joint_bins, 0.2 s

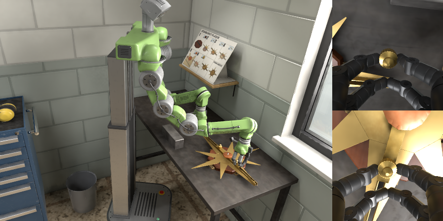R joints 1 24 18 60 135 127 86, 597 -207 876, 0 0 -100, 66 75 0, 19, tips 18 -17 147, 18 18 147, -18 5 142, -18 -5 142. L joints -31 -23 48 93 105 165 81, 360 26 926, -1 0 -100, -57 82 0, 18, tips 18 17 146, 18 -17 146, -18 -5 142, -18 6 142. Torso joints 771. Base. Camera 241 -1457 1864, -5 88 -48, 100 8 5

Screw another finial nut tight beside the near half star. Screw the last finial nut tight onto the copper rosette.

130 126 123 139 124 134 209 9 128 128 128 128 128 128 128 128 128 128 128 128 128 128 128 128 128 128 128 6 128 128 128 128 128 128 128 128 128 128 128 128 128 128 128 128
